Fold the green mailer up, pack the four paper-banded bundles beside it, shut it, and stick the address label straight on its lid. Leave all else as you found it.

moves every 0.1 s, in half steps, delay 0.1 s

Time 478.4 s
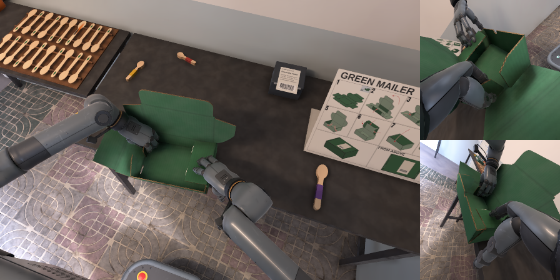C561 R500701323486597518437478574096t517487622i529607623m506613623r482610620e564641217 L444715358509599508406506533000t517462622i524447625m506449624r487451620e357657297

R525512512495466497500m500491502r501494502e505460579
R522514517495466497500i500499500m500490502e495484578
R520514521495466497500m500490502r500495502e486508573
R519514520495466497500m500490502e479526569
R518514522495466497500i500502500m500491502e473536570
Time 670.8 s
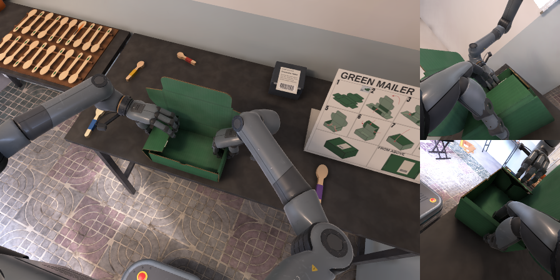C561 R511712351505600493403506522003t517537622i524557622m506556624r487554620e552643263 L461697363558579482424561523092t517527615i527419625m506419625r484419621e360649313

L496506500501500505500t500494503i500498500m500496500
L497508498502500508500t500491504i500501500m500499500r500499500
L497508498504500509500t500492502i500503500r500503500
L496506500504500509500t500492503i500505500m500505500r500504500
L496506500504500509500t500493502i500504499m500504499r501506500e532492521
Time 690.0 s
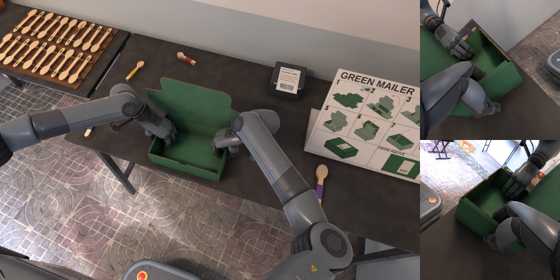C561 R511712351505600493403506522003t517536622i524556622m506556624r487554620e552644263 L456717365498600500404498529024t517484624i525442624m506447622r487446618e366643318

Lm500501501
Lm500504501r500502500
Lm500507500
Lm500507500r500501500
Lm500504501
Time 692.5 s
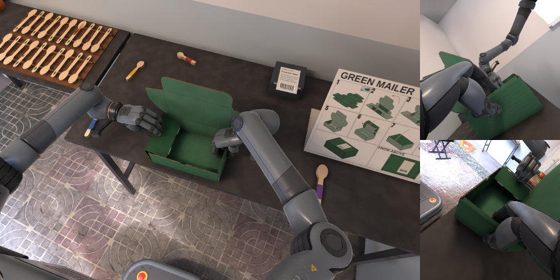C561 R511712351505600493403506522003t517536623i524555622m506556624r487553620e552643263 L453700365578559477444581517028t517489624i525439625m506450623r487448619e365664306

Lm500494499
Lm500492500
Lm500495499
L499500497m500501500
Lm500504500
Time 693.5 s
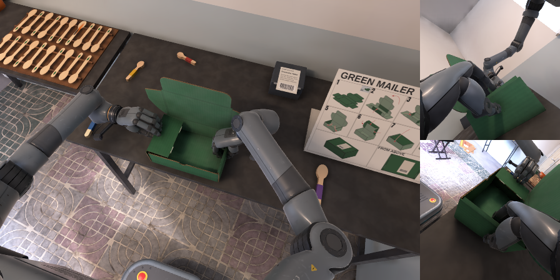C561 R511712351505600493403506522003t517536623i524555622m506556624r487553620e552643263 L453701365583551475451586515027t517486624i525439625m506445624r487447619e369667305

L500522496m500503498r500502500
L500516496499500502500m500505496r500505499
Lm500506495r501508497
Lm500510494r501512495
L500512496498498503500m500513493r501514493
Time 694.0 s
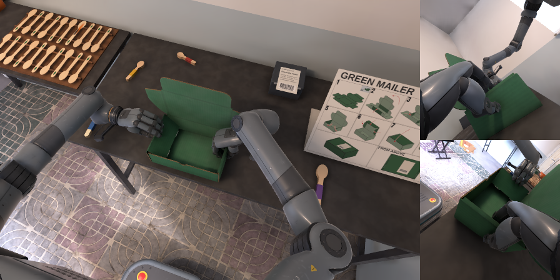C561 R511712351505600493403506522003t517536623i524555622m506556624r487553620e552643264 L453703365583551475452586516026t517484623i525439625m506443624r487444621e371667306

L499518497499498509500r501515492
L498526496503498515500
hold
L495526497m500504500r500503499
L494526499m500506500r500504499
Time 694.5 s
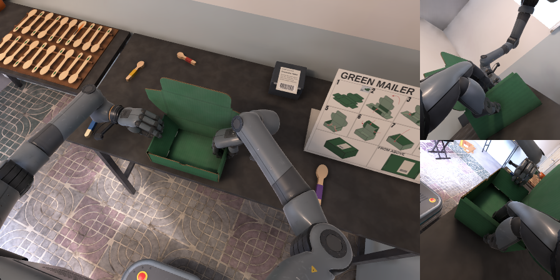C561 R511712351505600494403506522003t517536623i524556622m506556624r487554620e551643264 L454703365579556477447583518025t517484623i525439625m506445623r487445620e370666306

Lm500508499r501507498
Lm500511496r501513495
Lm500514493r501514494
Lm500515492r501515493
hold
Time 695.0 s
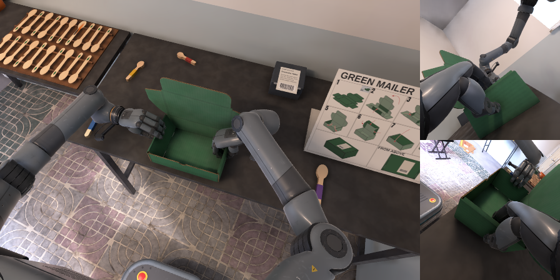C561 R511712351505600493403506522003t517536623i524556622m506556624r487554620e552643263 L454705365579556476447583518026t517484624i525439625m506445625r487443621e370667306

Rt505530485m500495497r500495498
Lm500501497r500505497
Lm500499497r501507496
L491514499498496503500r501510495
L494502499499496506500m500505496r501514493
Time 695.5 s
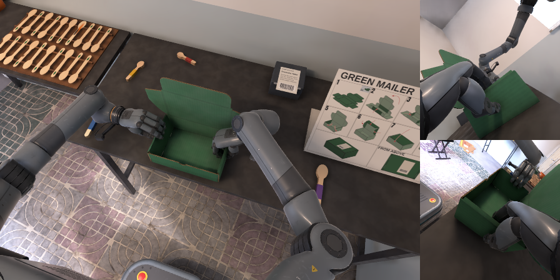C561 R511712351505600493403506522003t517536622i524556622m506556624r487554620e552643263 L454705365579557476446582518026t517484623i525439625m506443624r486442621e370667306

L494490499499496506500m500510495
L496482500500498507500m500512496r501514493
L497476498502498508500
L498474499502496508500
L501476498500498507500m500497502r500494504
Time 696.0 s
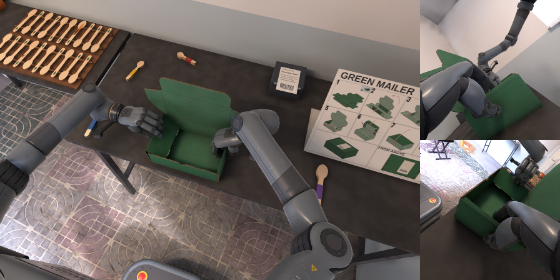C561 R511712351505600493403506522003t517536622i524556622m506556624r487554620e552643263 L454702365575562477441579519030t517491624i525439625m506449622r487451617e366665305

L504484498m500492504r499489506
L501494498500498500500m500489504r499485506
Lm500492502r500497501
Lm500500499r500503499
Lm500505498r501506498
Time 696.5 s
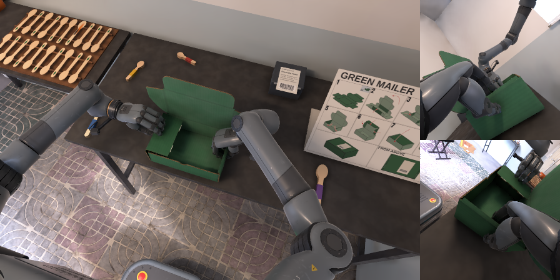C561 R511712351505600493403506522003t517536622i524556622m506556624r487554620e552643263 L454699365573564478439577518031t517487624i525439625m506440626r486440622e364664305

Lm500507498r500504498
L502500497m500509497
Lm500511495
L502500497m500512494
hold
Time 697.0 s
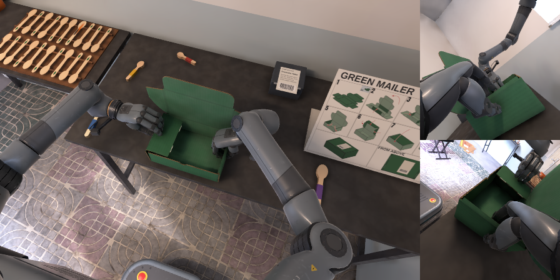C561 R511712351505600493403506522003t517536622i524556622m506556624r487554620e552643263 L454698365574564478439577518028t517488624i525439625m506448623r487447619e364664305

Lm500506497
Lm500501499
Li499508499m500504496r501509494
Li499515494m500506495
Li499513495m500506495r501508494
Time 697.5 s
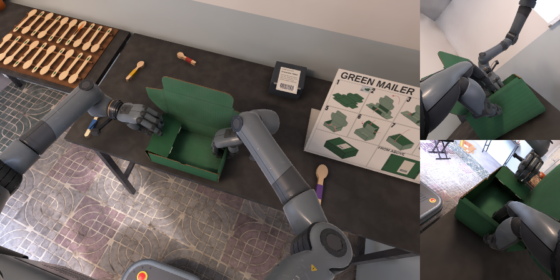C561 R511712351505600493403506522003t517536622i524556622m506556624r487554620e552643263 L454698365574564478439577518027t517490624i525441625m506452621r487449618e364664305

Lm500504496r500505495
Li500505497m500503498r500504495
Lm500502499r500504495
Lt501492500i500504497m500501499r500504495
hold
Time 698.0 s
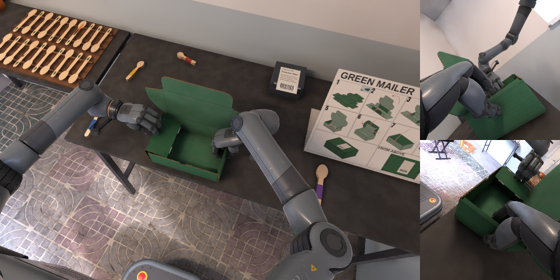C561 R511712351505600493403506522003t517536622i524556622m506556624r487554620e552643263 L454698365574564478439577519020t517491624i523455619m506455618r488458610e364664305

Li500503497r500501499
Li500503497m500502498
Li500503497m500503497r500499502
Li500505495m500503496
Li500506495
Li499507494r500499501
L501504498497500489500
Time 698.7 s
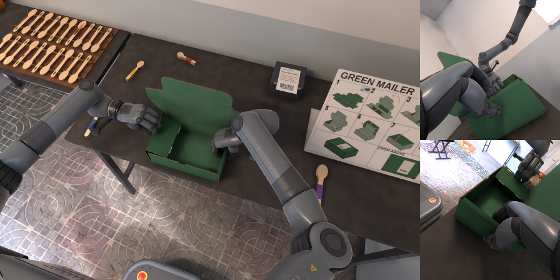C561 R511712351505600493403506522003t517536622i524556622m506556624r487554620e552643263 L454698365574564478439577518018t517492624i523457615m506456614r488460608e364664305

L500508496494500478500e558506524
L502514497496500484500i500506494m500502498e557504526
L502518497i500507493m500502497r500500499e554500526
L502526497i499510492
L502530497i499512490m500504496
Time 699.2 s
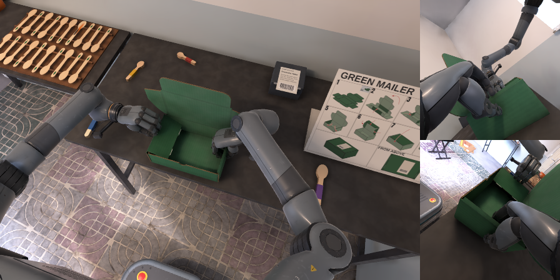C561 R511712351505600493403506522003t516536622i524556622m506556624r487554620e552644263 L454700365579556476447583516019t517491624i523457614m506455614r488459608e367666305

L502530497i499512490m500504497
L506528494
R504508498
L508524493
hold
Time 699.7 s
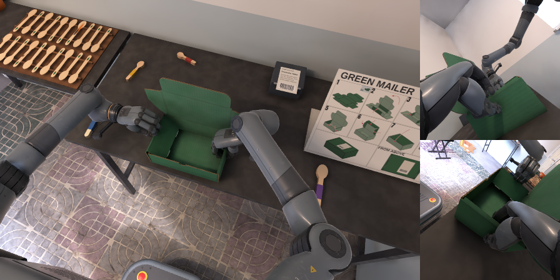C561 R511712351505600494403506522003t516536622i524556622m506556624r487554620e551644264 L454700365579556477446583516018t517488624i524454614m506453615r488459608e368666305

hold
R504508498 L510524494501502503500
L513524494503502506500
L514524492506500510500
L513524494505500512500
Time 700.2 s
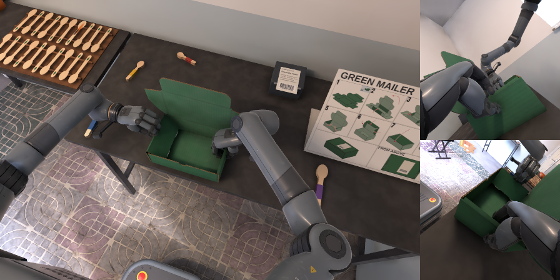C561 R511712351505600494403506522003t516536622i524556622m506556624r487554620e552644264 L454701365577559477443581517017t517487624i524454614m506453614r488459608e367665305

Rt505530487m500496499r500494497 L511524493503502511500
L510526494503500511500
L509526496502500513500
L506528497502500513500
hold
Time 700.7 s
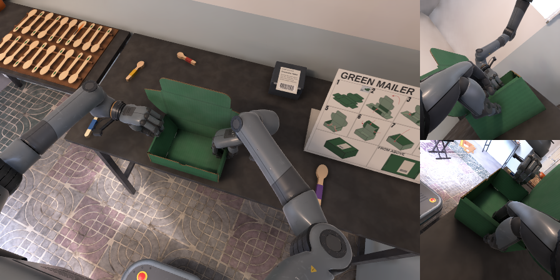C561 R510712351505600493403506522003t516536623i524556622m506556624r487554620e552644264 L456701364569569479434572520017t517488624i524456613m506454614r488459607e364663306

L502528497499498502500
hold
Li499510494r500500502
hold
L501520498i499511493r500499503
L501510498i499511491r500498503
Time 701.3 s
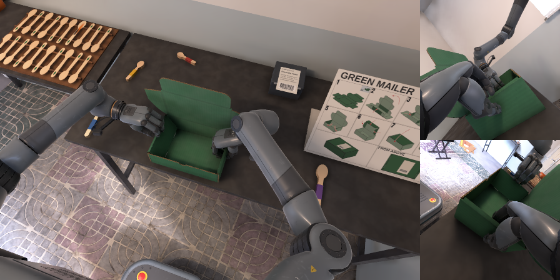C561 R510712351505600493403506522003t516536623i524556622m506556624r487554620e552644264 L456701364568571480432571521016t517488624i523456613m506455613r488460608e363662306

L501500498498500499500i499512490
L499492497r500495504
L499492497e532490525
Li500505497m500501499r500498500e533490526
L500498500i500505498r500502497
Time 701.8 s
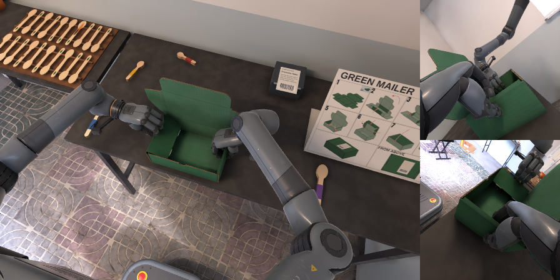C561 R511712351505600493403506522003t516536623i524556622m506556624r487554620e552643263 L456699364568571480432571520017t516494624i523462609m506459611r488457611e362661306

hold
L501500498500500500500i500505497
Lt500501500i500498504m500490508r500507492
Lt501500500i501487508m500487509
R502510497500500500500 L498502499t500501500i501486508m500488508r500505493
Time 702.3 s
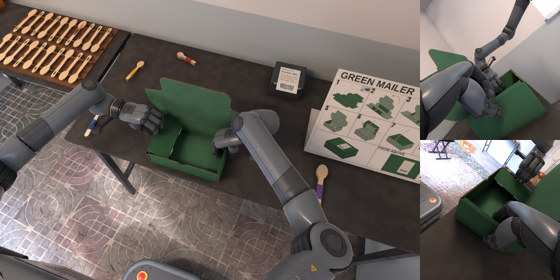C561 R511712351505600493403506522003t516536623i524556622m506556624r487554620e552643263 L456699364568571479432571520018t517493624i523462611m506457613r488461606e362661306

Lt500499500i501486507m500492506r500502494
Lt500499500i500494504m500495504r500502495
Li500497503m500496504r500501496
Li500498502m500498502
Li500497502
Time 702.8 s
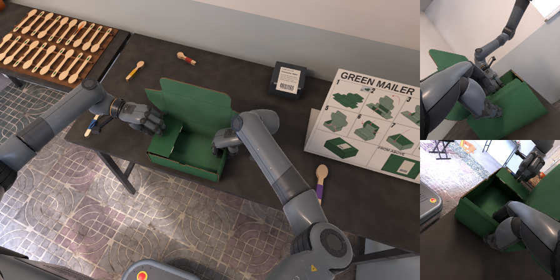C561 R511712351505600493403506522003t516536623i524556622m506556624r487554620e552643263 L456699364568571479432571520034t517494624i524445622m506442624r488467595e362661306

Li500498502
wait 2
L506502497508498514500
L513504494514496529500
L516504493515496534500
L516506493514496536500
